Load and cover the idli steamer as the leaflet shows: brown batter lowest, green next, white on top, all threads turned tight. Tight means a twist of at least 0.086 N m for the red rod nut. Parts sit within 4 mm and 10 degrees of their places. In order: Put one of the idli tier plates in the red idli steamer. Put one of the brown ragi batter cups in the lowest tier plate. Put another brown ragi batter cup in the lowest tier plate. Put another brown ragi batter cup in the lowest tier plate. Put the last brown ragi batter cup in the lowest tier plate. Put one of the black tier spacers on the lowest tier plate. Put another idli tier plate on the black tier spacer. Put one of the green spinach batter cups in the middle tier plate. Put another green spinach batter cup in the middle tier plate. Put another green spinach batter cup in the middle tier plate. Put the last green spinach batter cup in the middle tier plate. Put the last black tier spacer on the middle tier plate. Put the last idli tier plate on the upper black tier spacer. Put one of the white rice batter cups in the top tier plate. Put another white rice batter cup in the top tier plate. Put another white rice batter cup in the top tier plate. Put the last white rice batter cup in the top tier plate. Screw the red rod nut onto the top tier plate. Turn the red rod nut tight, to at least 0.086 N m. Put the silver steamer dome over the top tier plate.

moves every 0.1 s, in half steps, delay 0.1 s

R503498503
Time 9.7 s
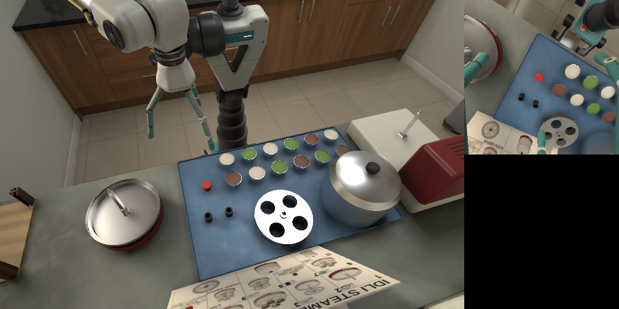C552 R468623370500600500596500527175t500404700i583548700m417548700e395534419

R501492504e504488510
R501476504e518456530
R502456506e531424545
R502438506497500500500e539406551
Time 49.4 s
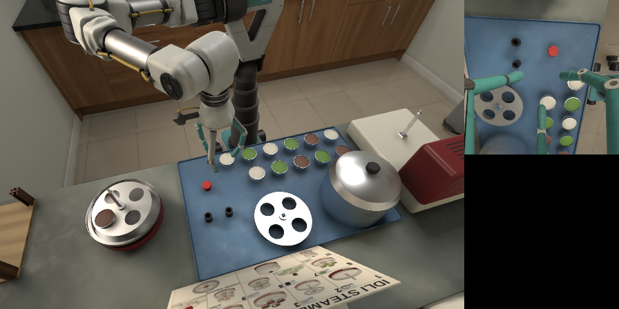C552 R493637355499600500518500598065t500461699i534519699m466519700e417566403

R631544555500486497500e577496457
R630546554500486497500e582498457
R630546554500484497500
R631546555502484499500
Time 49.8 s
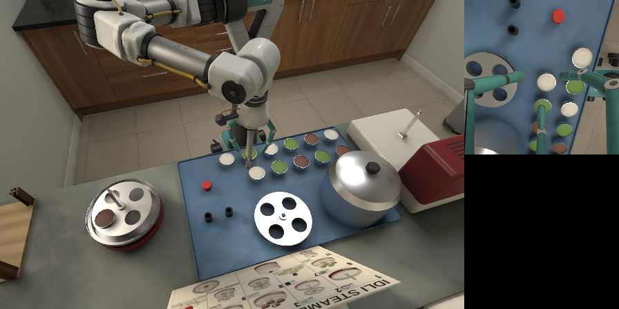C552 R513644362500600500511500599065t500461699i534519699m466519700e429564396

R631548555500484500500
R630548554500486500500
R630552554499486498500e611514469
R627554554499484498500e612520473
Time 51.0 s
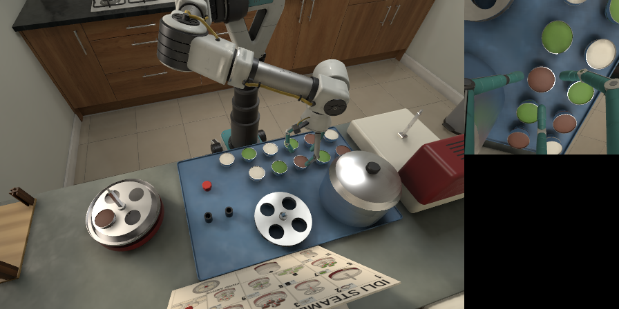C552 R558667380500600500490500600065t500461699i534519699m466519700e472571384

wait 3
R500498503
hold
hold
R501508502
R501520502
R501538502
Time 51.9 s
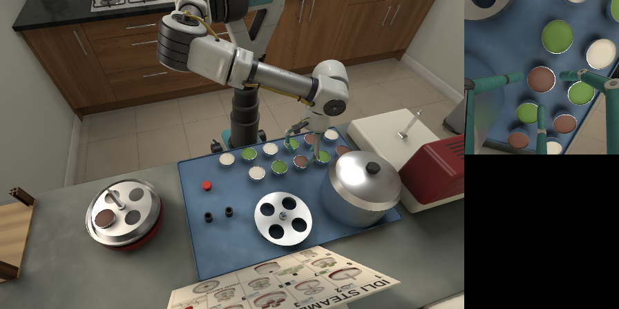C552 R558667380500600500490500600065t500461699i534519699m466519700e472571384

R501548502t500502500i498499500m502499500
R500546503t500504499i495497499m506497499
R503538503t500501500i499499500m501499500
R501522502
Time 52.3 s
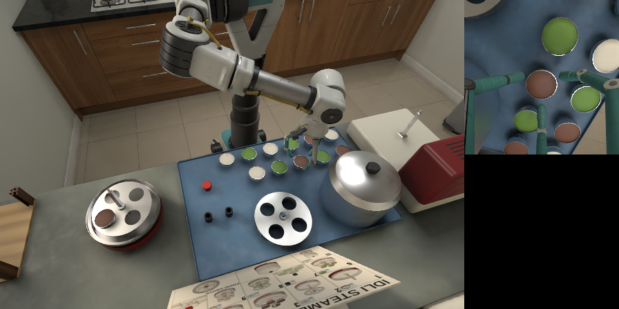C552 R558674380500600500490500600060t500463699i532518699m468518699e473575383

hold
hold
Rt500503500i498499500m503499500
Rt500505500i496498500m504498500
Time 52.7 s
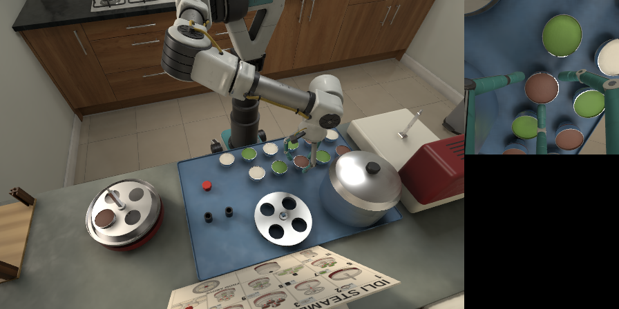C552 R558677380500600500490500600061t500463699i532518699m468518700e474576383

Rt500505500m504498500
Rt500505500i496498500m504497500
Rt500505500i496498500m504497500
Rt500501500i496498500m500500499
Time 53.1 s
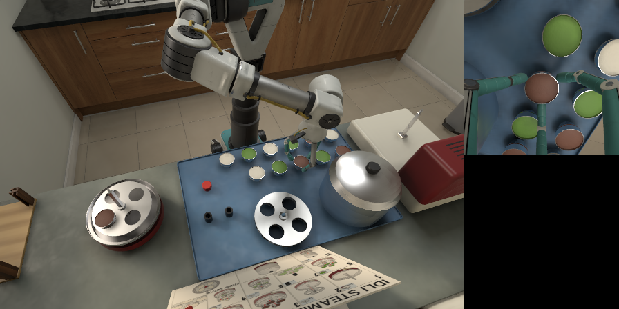C552 R558677380500600500490500600051t500469700i528516699m472516700e474576383

Rt500503499m504498499
Rt500507498i492495498m510494497
Rt500509498i490494497m513493497
Rm511493497
hold
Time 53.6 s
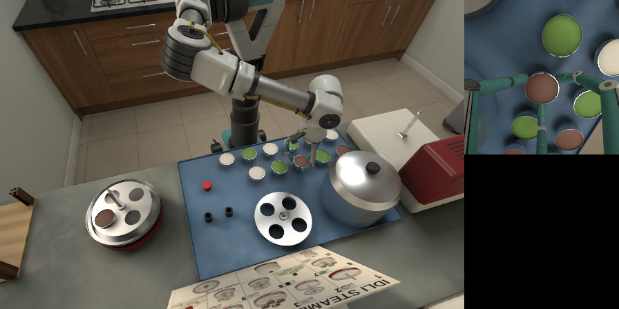C552 R558677380500600500490500600049t500470699i527516699m473516699e474576383

hold
R501484504
R500468503
R486442499
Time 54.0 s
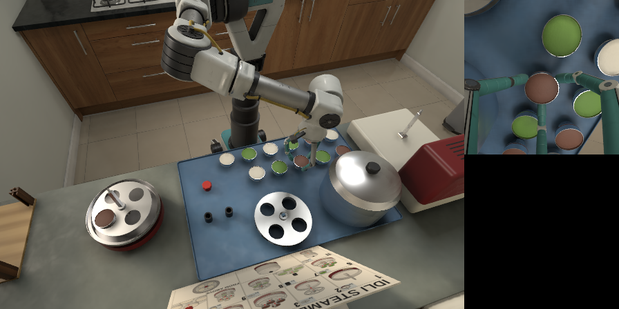C552 R558676380500600500490500600049t500470699i526515699m473516699e474576383

R468424494500502500500
R439414485500504500500e427454511
R411412480500506500500
R388418473
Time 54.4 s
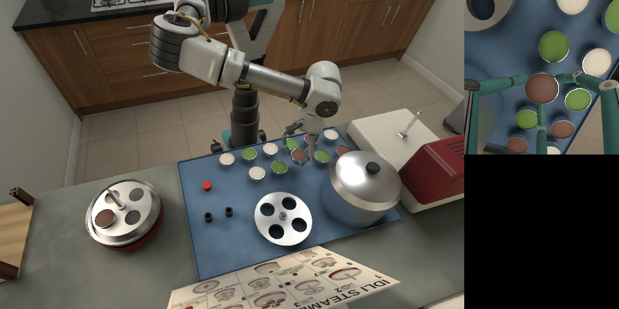C552 R552665378500600500492500600049t500470699i526515699m473516699e468571384

R379424471501506502500
R372430469
R369434469501506502500
R368438467e377490544
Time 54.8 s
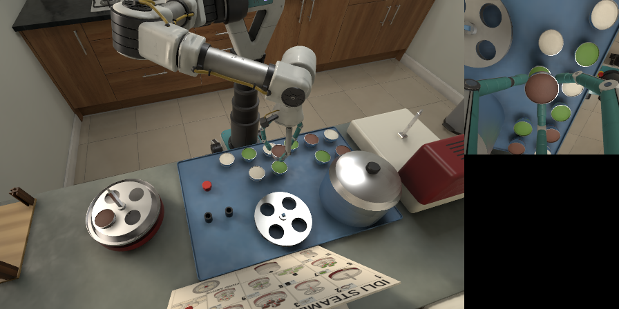C552 R533653373501600500495500600049t500470699i526515699m473516699e449566388

R366440468501506502500
R366444468
R366446468501506502500
R366446466
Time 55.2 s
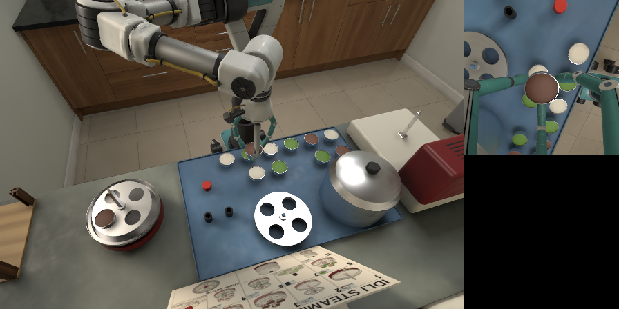C552 R512644368501600500497500600049t500470699i526515699m473516699e430564395

R365446467498506501500
R365444467e412514561
R365446467498506501500e421510561
R365446467
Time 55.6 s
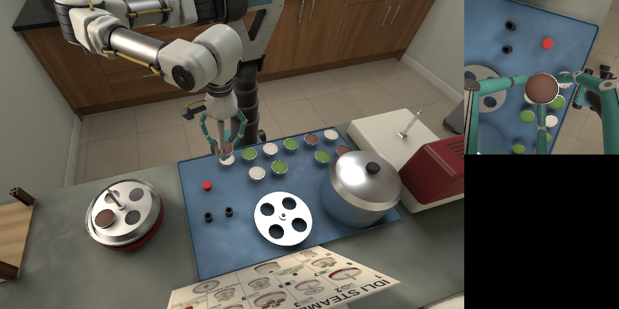C552 R490636362501600500500500600049t500470699i526515699m473516699e414567405

R366446468501506502500
R366446468
R366446468500506503500
R365448467
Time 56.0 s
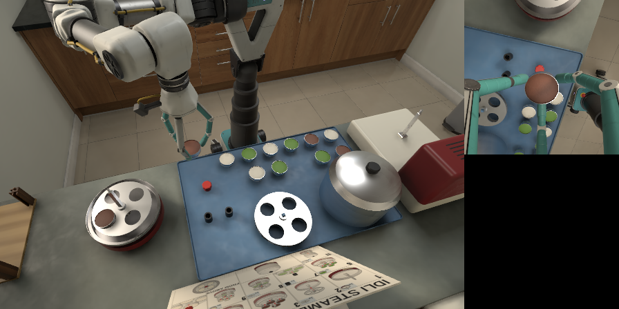C552 R468628356501600500503500600049t500470699i526515699m473516699e403569414

R362450467500506503500
R362458467
R359468467501506502500
R359482467498508501500e474516531
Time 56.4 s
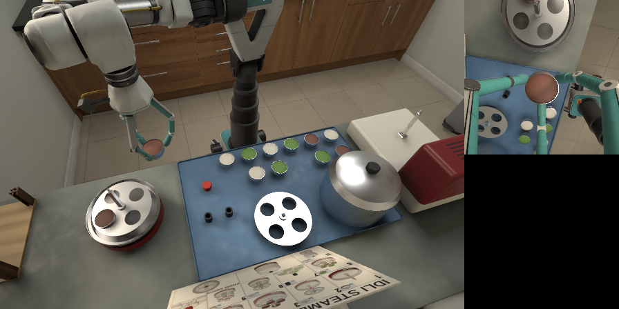C552 R446621350501600501505499600049t500470699i526515699m473516699e397572420

R359502467498508501500e477514528
R366530468498508501500
R376556471500508503500
R395586475500508503500
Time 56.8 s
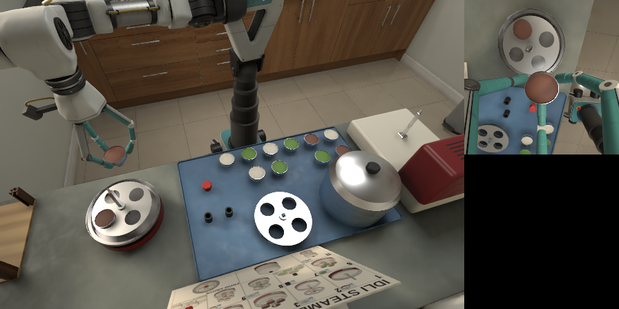C552 R424622345501600500510499600049t500470699i526515699m473516699e393574424

R415608482500508503500
R440624489498508501500
R459630493
R477618499498506501500
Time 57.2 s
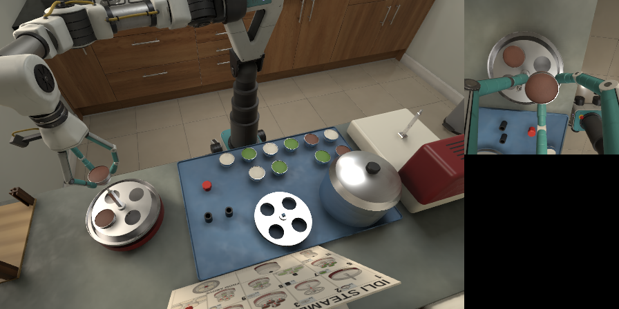C552 R411640341500600501514499599049t500470699i526515699m473516699e391580427

R490602501
R497580503
R500566503
R500552503i490493497m510493498
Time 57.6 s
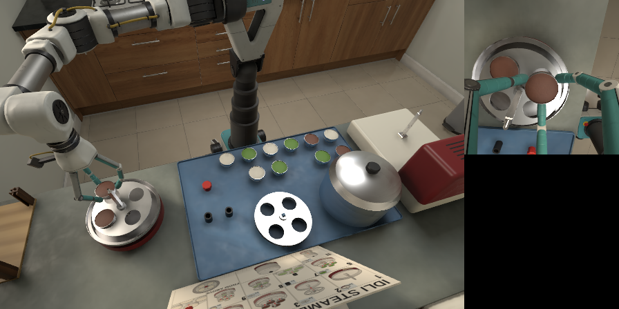C552 R408656341500600501516499599049t500470699i526515699m473516699e390584428

R501542504
R501526504
R501514504
hold
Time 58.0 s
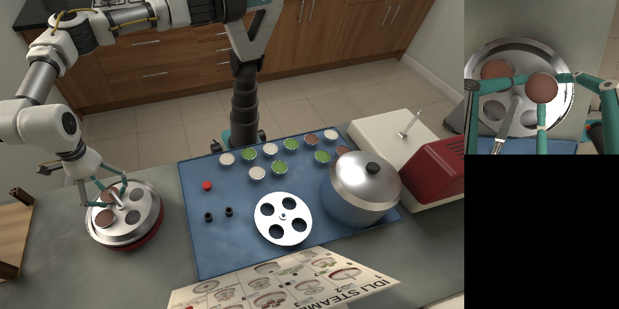C552 R408663341500600501516499599048t500470699i526515699m473515699e390585428

hold
hold
Rt500506499i493495498m508495499
Rt500502500i498498500m503498500
